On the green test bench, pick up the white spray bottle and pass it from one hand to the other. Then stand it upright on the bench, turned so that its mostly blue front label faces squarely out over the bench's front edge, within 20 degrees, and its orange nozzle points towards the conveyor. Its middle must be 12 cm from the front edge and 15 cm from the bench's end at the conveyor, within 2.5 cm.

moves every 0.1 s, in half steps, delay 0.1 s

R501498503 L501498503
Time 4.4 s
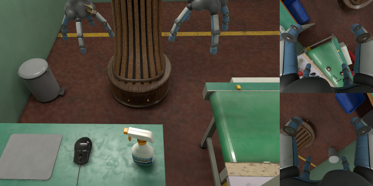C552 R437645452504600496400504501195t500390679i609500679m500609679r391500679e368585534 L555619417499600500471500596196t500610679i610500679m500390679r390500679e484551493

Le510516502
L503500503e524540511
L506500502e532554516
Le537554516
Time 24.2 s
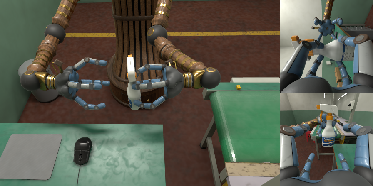C552 R463655384600505497494571430148t500416679i583500679m500583679r417500679e382667489 L494650381400503497500570571075t500564679i527504678m496470678r433501679e524666477

R518500502 L502494513t499485497m513515492e529504496
R508498503
hold
hold
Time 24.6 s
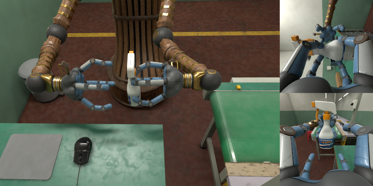C552 R466656384600505498495571430148t500416679i583500679m500583679r417500679e383667488 L494650383400502502503571571075t500564679i527504678m497470678r433501679e527668478

hold
hold
Lt499485497i487494494m508514493r522509496
R502496505 L501494503
hold
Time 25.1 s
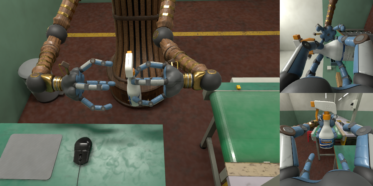C552 R466656384600505498495571430148t500416679i583500679m500583679r417500679e383667488 L494650383400502502503571571075t500565679i526501678m499471678r433502679e527668477

hold
Lt499485497i487495494m507514494
hold
R508498503
R518502502499498497500 Lt499484497i487496494m506514493
R534506500499496496500
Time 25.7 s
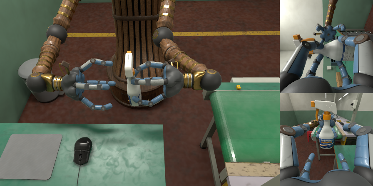C552 R467656384600505498495571430148t500416679i583500679m500583679r417500679e384667488 L494649383400502502503571571075t500565679i526501678m499471678r433502679e527668477

R552508498501496496500
R564508500501498496500 Lt499485497i488497494m505514493
R568508501499498496500
R561504501e531498484
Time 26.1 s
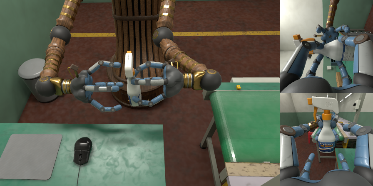C552 R479658383600502501500571430148t500416679i583500679m500583679r417500679e392668485 L494649383400502502503571571074t500565679i526502678m499471678r433502679e527668477

R548500503501500498500e522494487 Lt499484497m504513494
R533498503
R525498503
R516498504 Lt499484497i489498495r522508496
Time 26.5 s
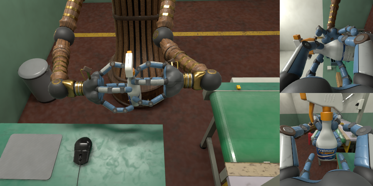C552 R488658383600500502501572430148t500416679i583500679m500583679r417500679e395668484 L494649383400502502503571571074t500565679i526502677m499471678r433502679e527667477

R508498503
hold
Lt499484497m503512494
hold
Rt500506500i496500500m500496500r503500500
Rr504500500
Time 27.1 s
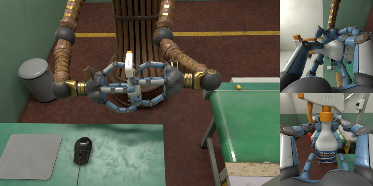C552 R490659383600500501501572430146t500417679i583500679m500583679r417500679e395668484 L495649383400502502503571571074t500565679i526503677m499472677r433502679e527667477

Rt500506500i496500500m500496500 Lt499484497i490499496m503511495r522507496
Rt500502500i495500500m500495500r504500500
Rr504500500
Rt500501500i495500500m500495500r504500500
Rt500502500i495500500m500495500r504500500 Lt499484497m502511495
Rt500503500i495500500m500495500r504500500
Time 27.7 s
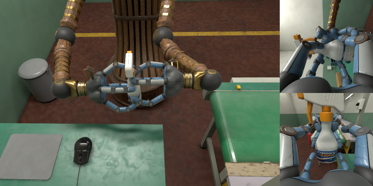C552 R490659383600500501501572430131t500423679i574500679m500574679r425500679e395668484 L495649383400502502503571571074t500565679i526503678m499472677r433502679e527667477

Rt500503500i495500500m500495500r504500500
Rt500504500i495500500m500495500r505500500
Rt500504500i495500500m500495500r505500500
Rt500504500i495500500m500495500r505500500 Lt499484497i491500496m501510496r522506496
Rt500505500i495500500m500500499r505500500
Rt500505500i495500500m500501500r505500500
Rt500505500i495500500r500500499
